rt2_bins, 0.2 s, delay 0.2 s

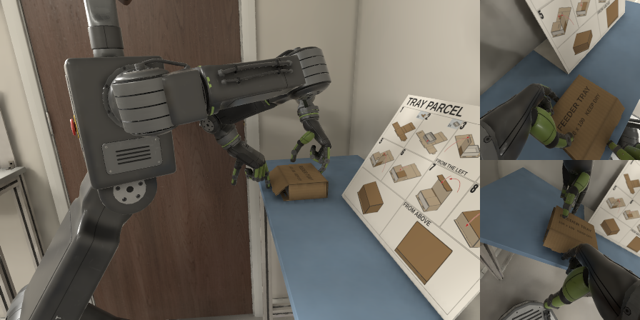R 356 -18 17, 1 13 -99, 76 -64 -8, 61, tips 15 -5 125, 14 98 126, 6 44 75, -10 40 66, -22 39 59. L 512 -87 59, -50 8 -86, -52 77 37, 48, tips 15 -5 123, 14 -91 124, 6 -44 75, -10 -41 66, -22 -39 60. Base. Camera -73 -725 354, 46 83 -30, 86 -50 -5

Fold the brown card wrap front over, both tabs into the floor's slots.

0 133 126 129 128 128 128 87 128 128 128 128 128 128 128 128 128 128 128 128 128 128 128 128 128 128 128 128 128 131 128 128 128 129 129 128 128 128 128 128 128 128 128 128 128 128 128 128
